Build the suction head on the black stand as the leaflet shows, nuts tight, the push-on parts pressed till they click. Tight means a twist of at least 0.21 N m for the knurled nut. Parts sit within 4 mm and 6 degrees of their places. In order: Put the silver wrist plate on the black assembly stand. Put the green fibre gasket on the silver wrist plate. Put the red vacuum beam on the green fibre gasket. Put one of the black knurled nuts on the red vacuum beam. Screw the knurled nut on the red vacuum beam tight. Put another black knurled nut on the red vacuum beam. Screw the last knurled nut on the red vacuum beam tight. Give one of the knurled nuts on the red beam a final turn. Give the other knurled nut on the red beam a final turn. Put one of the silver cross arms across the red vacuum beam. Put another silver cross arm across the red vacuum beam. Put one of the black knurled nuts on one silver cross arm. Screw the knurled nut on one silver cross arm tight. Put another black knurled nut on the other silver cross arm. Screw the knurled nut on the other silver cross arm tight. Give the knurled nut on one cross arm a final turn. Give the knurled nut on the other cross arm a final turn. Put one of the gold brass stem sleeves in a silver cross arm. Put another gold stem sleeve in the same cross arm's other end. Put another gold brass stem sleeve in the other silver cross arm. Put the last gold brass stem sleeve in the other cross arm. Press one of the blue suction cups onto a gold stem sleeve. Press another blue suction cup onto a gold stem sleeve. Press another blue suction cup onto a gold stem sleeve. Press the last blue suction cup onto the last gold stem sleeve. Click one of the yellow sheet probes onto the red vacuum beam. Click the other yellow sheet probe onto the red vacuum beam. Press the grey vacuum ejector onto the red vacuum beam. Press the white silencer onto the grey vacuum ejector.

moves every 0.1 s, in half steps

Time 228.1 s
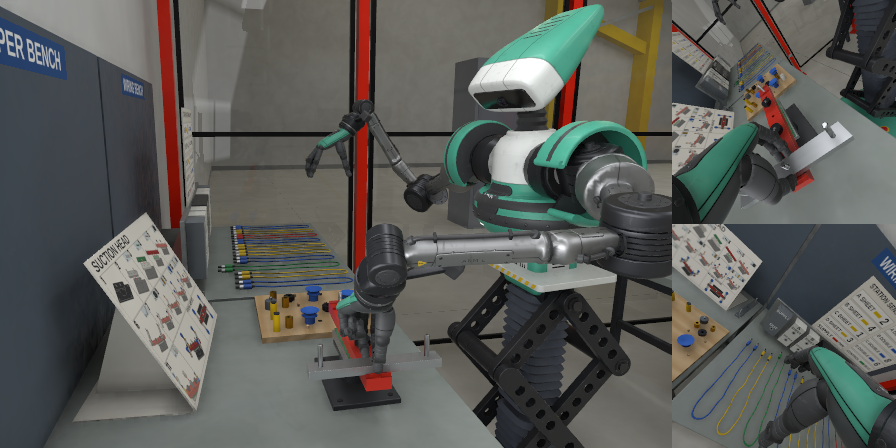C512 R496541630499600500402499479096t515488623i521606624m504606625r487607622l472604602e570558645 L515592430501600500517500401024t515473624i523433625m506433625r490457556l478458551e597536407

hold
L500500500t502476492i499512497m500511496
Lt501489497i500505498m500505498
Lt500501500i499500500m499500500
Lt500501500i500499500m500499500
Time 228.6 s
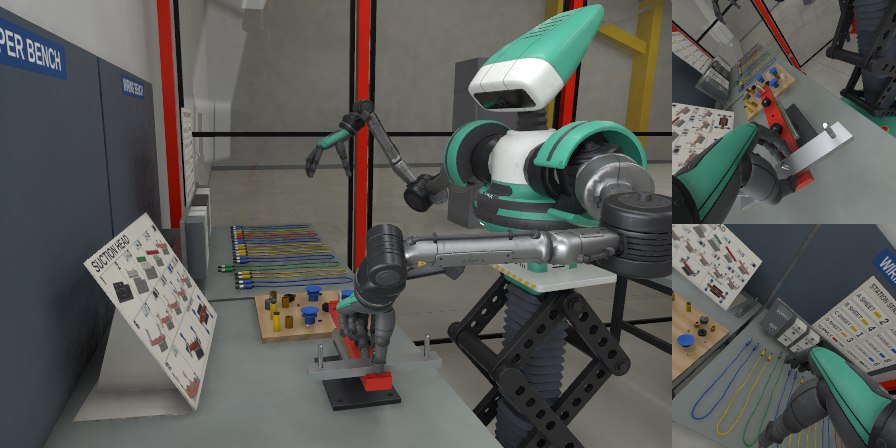C512 R496541630499600500402499479096t515488623i521606624m504606625r487607622l472604602e570558645 L515592430501600500517500401027t515475624i523432625m505433625r490457556l478458551e597536407

Lt500501500i500498500m500498500
Lt500501500i500498500m500497500
Lt500503499i500496500m500495500
Lt500505499m500494500r500501502l500502504
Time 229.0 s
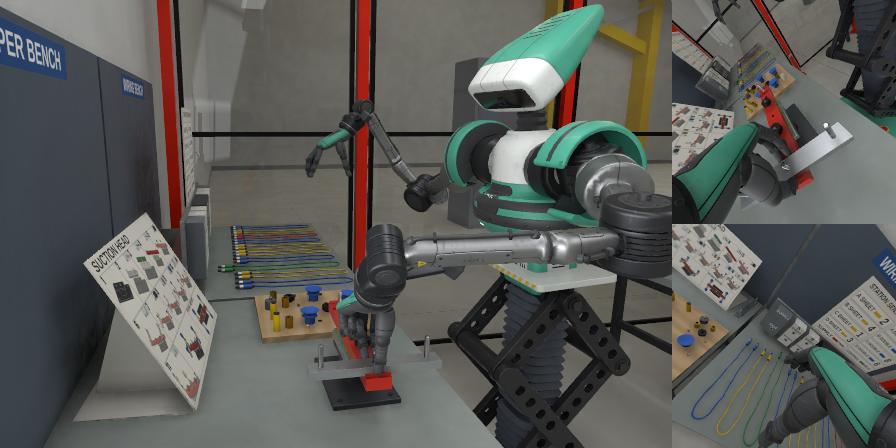C512 R496541630499600500402499479096t515488623i521606624m504606625r487607622l472604602e570558645 L515592430501600500517500401032t515477624i523430625m505430625r490457556l478458551e597536407

Lt500503500m501496500r500502506l500501503
Lt500501501m501499500r500501504l501502506
Ll501501504
Lr500500502l500500503
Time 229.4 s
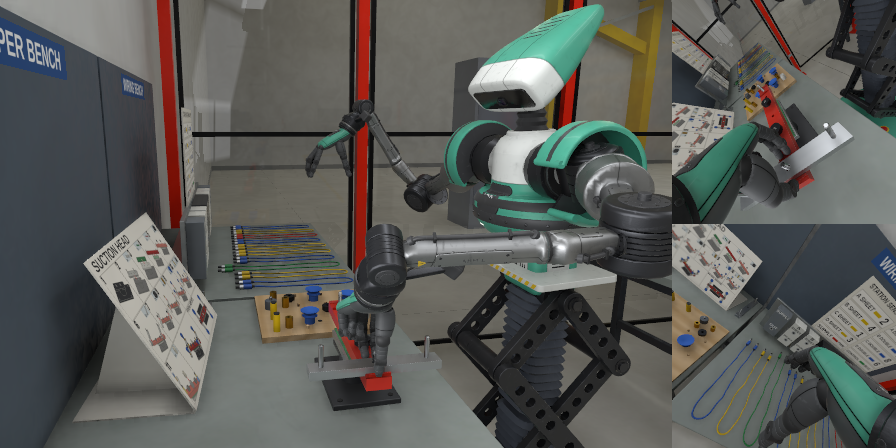C512 R496541630499600500402499479096t515488623i521606624m504606625r487607622l472604602e570558645 L515592430501600500517500401037t515479624i523428625m506427625r490459561l478461557e597536407

Ll500500502
Lr500500502
Lr500500502
Lr500500502l501500501
L501484498r500500502
L501464498500498500500
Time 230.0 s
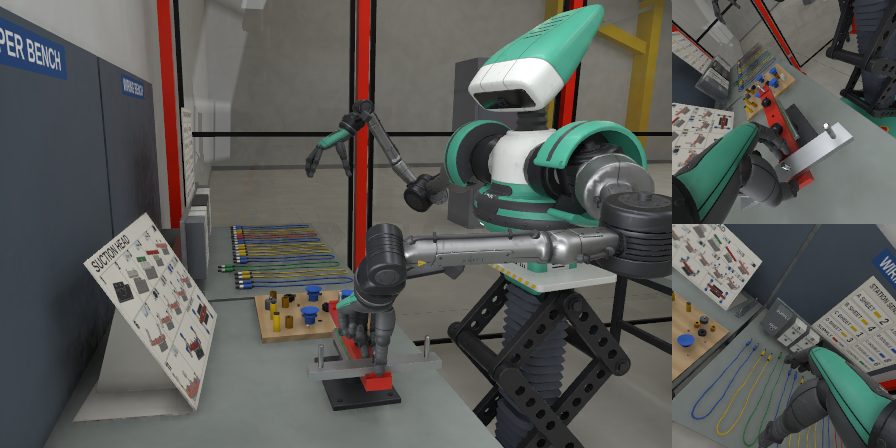C512 R496541630499600500402499479096t515488623i521606624m504606625r487607622l472604602e570558645 L515592430501600500517500401037t515479624i523428625m506427625r490459564l479461559e597536407

L498456496500486500500r500501501
L495458493500472500500
L494460492500464500500
L493462489500462500500
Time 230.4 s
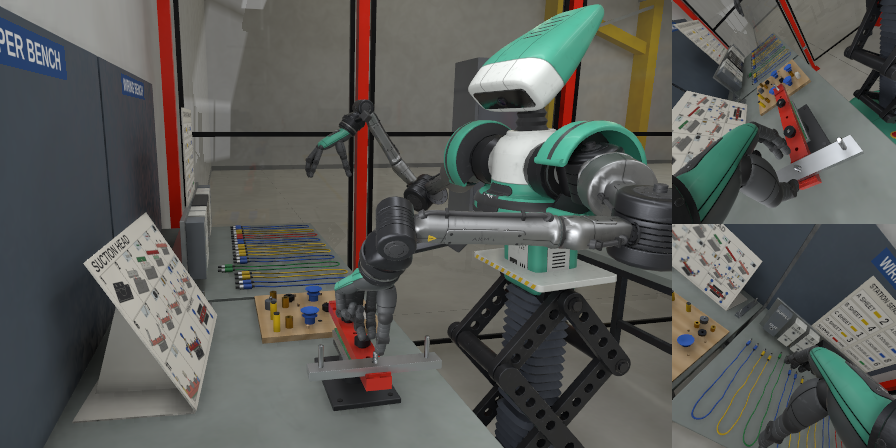C512 R496541630499600500402499479096t515488623i521606624m504606625r487607622l472604602e570558645 L514582429501600500534499406037t515479624i523428625m506427625r490460566l479461559e601533405

L493464489500462500500
L492464488500462500500
L492462488500462500500
L492462488502462501500
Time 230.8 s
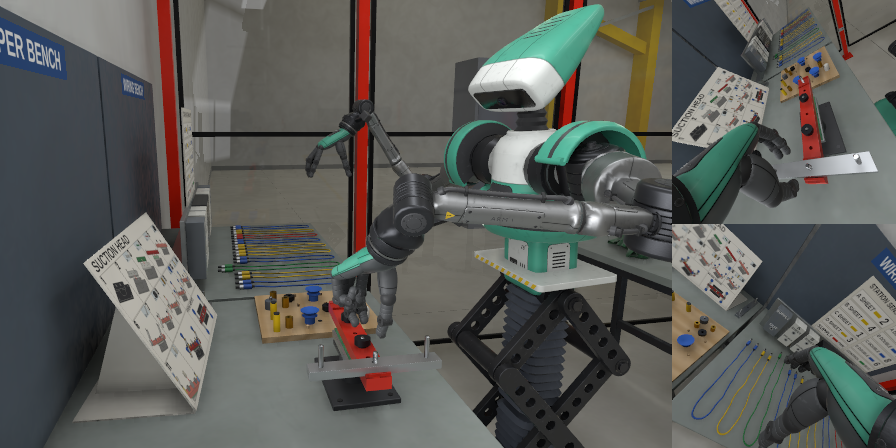C512 R496541630499600500402499479096t515488623i521606624m504606625r487607622l472604602e570558645 L512575427502600500558499419037t515479624i523428625m506427625r490460566l479461559e606531404

L492462488500462500500
L492464488500462500500
L492464488500462500500
L492462488499462502500
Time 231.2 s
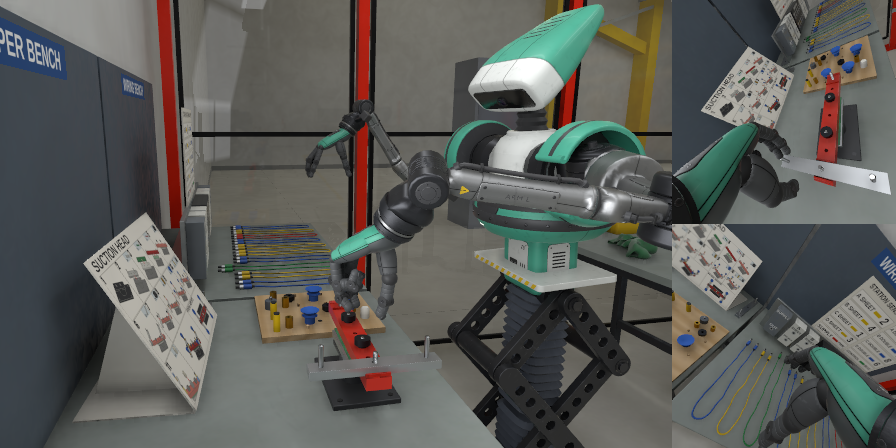C512 R496541630499600500402499479096t515488623i521606624m504606625r487607622l472604602e570558645 L510567424502600501579499438037t515479624i523428625m506427625r490460566l479461559e610528404

L492462488499462502500
L490464487500462500500
L490464487500462500500
L490464487500462500500
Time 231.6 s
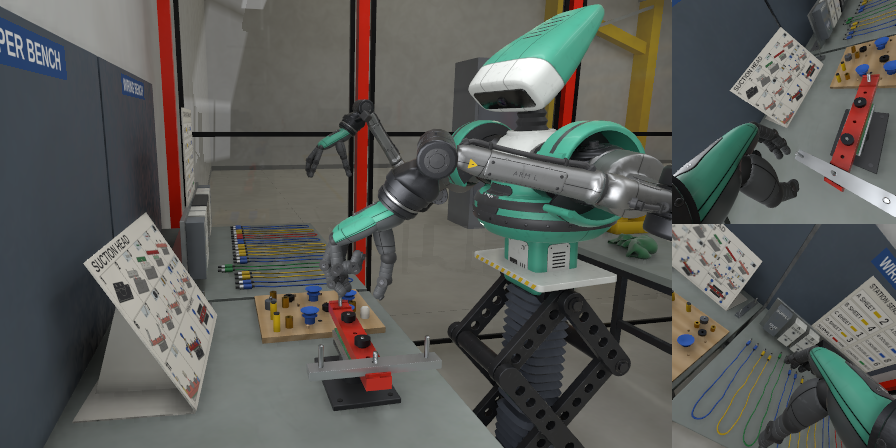C512 R496541630499600500402499479096t515488623i521606624m504606625r487607622l472604602e570558645 L508559421501600501593499462037t515479624i523428625m506427625r490460566l479461559e611527403

L492464488500462500500
L492466488500464500500
L492466488500472500500
L492466488500482500500e492490501
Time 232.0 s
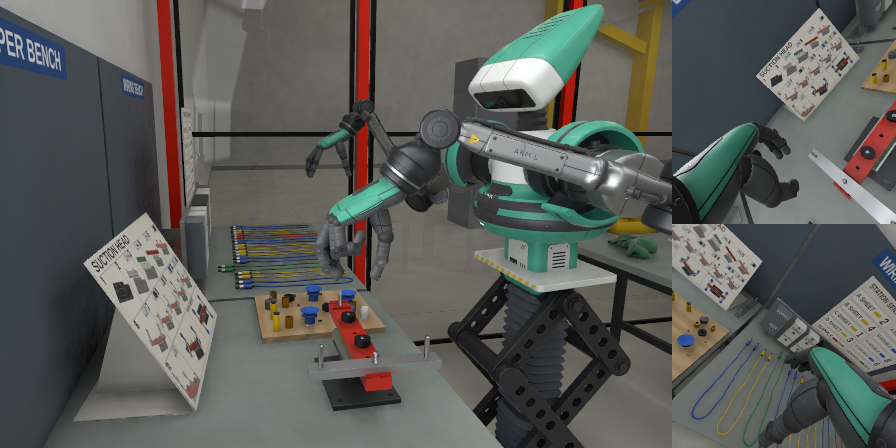C512 R496541630499600500402499479096t515488623i521606624m504606625r487607622l472604602e570558645 L506552419501600501599499487037t515479624i523428625m506427625r490460566l479461559e610525403

L494476492500490500500e494490501
hold
hold
hold
hold
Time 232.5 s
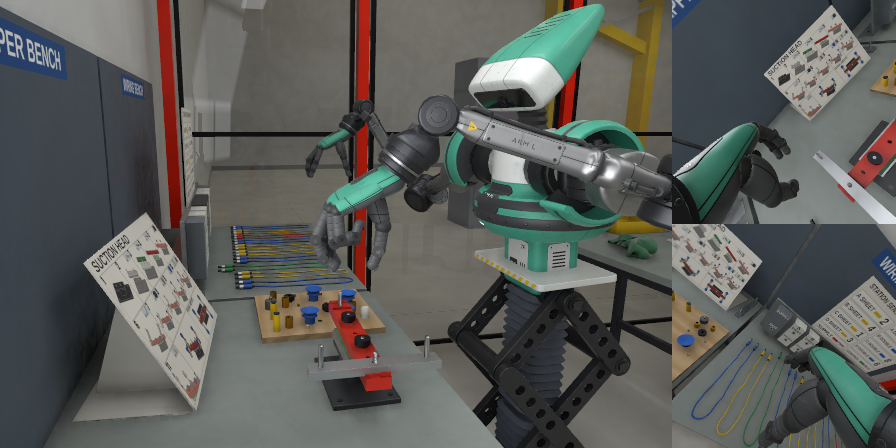C512 R496541630499600500402499479096t515488623i521606624m504606625r487607622l472604602e570558645 L505549418501600501600499491037t515479624i523428625m506427625r490460566l479461559e609524403

B501497499
B502491495
B503482490
B504473486
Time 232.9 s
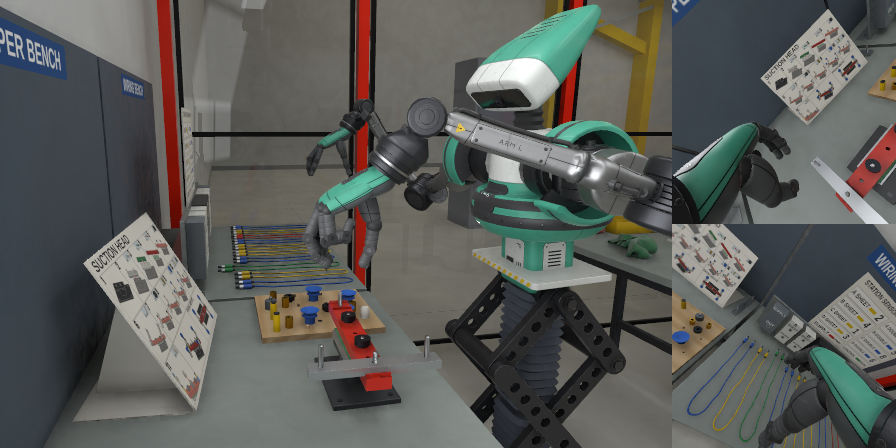C512 R496540636499600501402499481096t515488623i521606624m504606625r487607622l472604602e570558649 L502550423501600502599500489037t515479624i523428625m506427625r490460566l479461559e606524407

B506465482
B508458477
B509451473
B509445471
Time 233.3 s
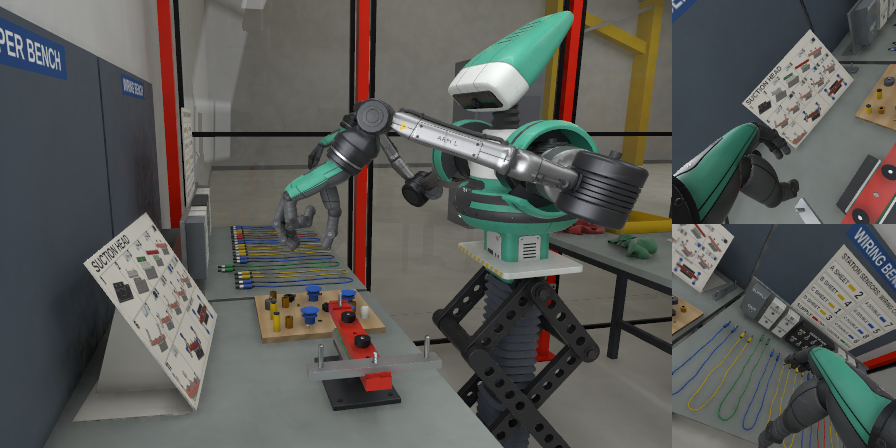C512 R496540662499600501401499488096t515488623i521606624m504606625r487607622l472604602e571558668 L487549450501600502598500482037t515479624i523428625m506427625r490460566l479461559e592524424

B510440469
B510437466
B510434464
B511432464
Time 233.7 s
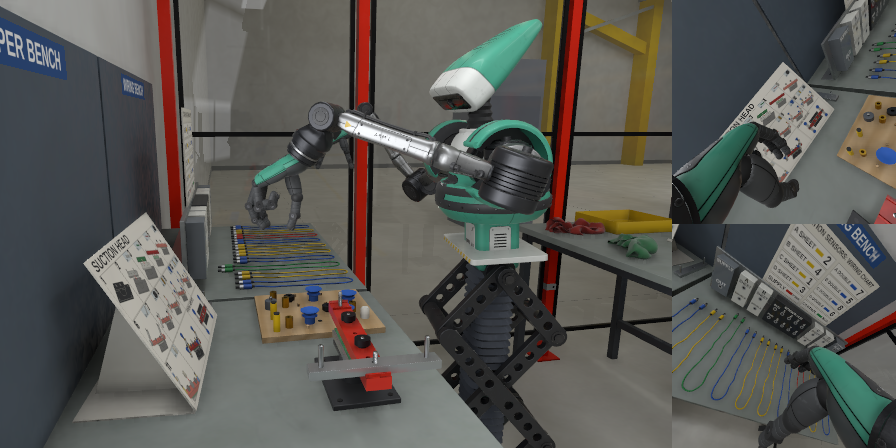C512 R500541699499600500400499498096t515488623i521606624m504606625r487607622l472604602e576558696 L470549489501600501596499472037t515479624i523428625m506427625r490460566l479461559e572524452

B511432464
L500498500 B511434464
B510436466
B510439468
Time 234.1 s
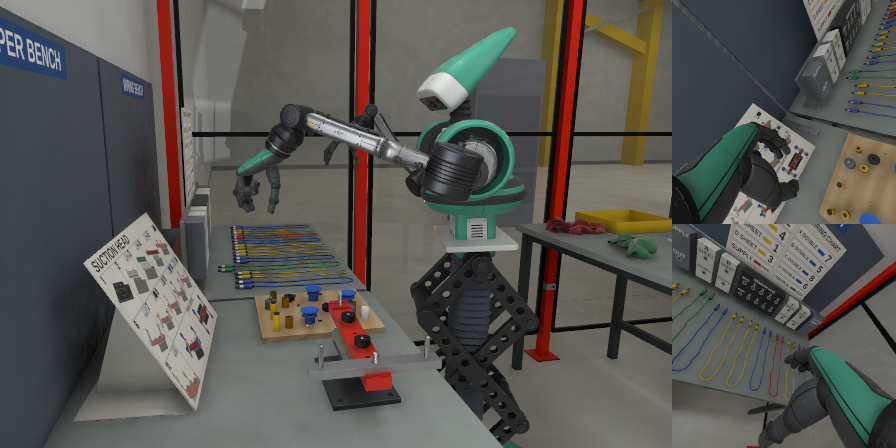C512 R508541736499600500400499508096t515488623i521606624m504606625r487607622l472604602e583558726 L457549530501600501593499463037t515479624i523428625m506427625r490460566l479461559e554524483

B509444470
B509450473
B508456476
B507463480
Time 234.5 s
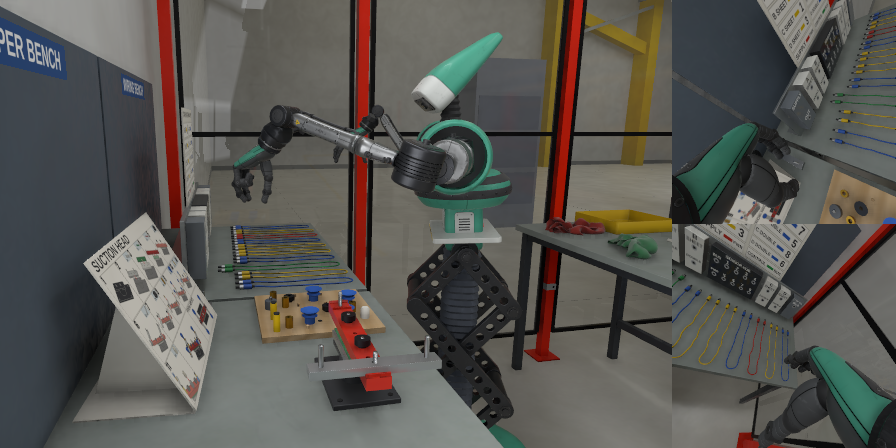C512 R517541764499600500401499516096t515488623i521606624m504606625r487607622l472604602e591558748 L450549562501600501590499456037t515479624i523428625m506427625r490460566l479461559e542524508

B505471485
B504480489
B502489494
hold
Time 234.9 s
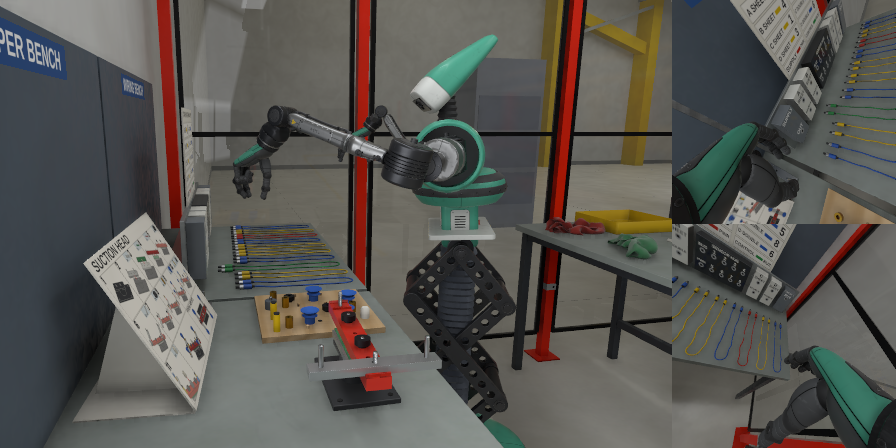C512 R521541773499600500402499518096t515488623i521606624m504606625r487607622l472604602e595558758 L448549574501600500588499453037t515479624i523428625m506427625r490460566l479461559e538524520

hold
hold
hold
hold
